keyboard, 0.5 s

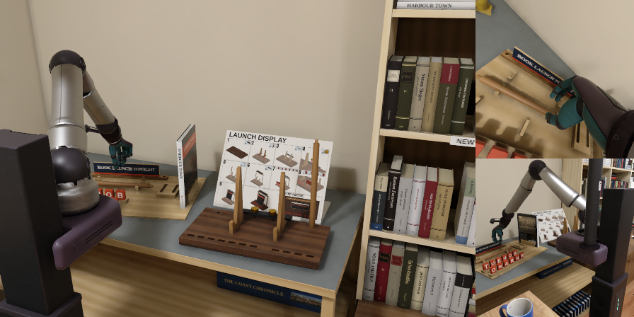R -490 678 1727, -4 100 0, 17 1 99, 32, tips 15 23 124, 24 70 125, 7 71 125, -10 40 66, -21 39 59. Base. Camera 802, 0 36 93, 100 1 0

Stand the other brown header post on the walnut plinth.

> a18 f47 w9 q1 l1
